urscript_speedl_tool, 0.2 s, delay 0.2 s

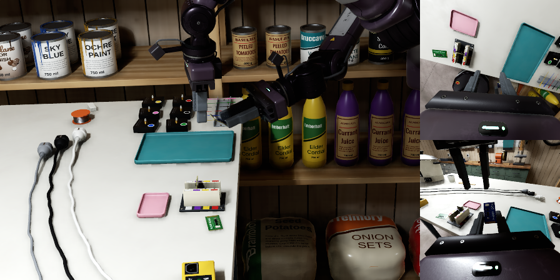R 5 584 1387, -91 25 -34, -37 -10 92, 27. L -55 538 1325, -5 100 8, -16 -9 98, 44. Camera 704, -3 42 91, 100 6 0

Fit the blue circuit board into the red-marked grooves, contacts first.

speedl(in_tool([0.017, 0.017, -0.015, -0.16, 0.26, 0.04]), a=5) # right
rq_move(255) # right
speedl(in_tool([-0.038, 0.060, 0.005, -0.01, -0.24, -0.13]), a=5) # left
rq_move(153) # left
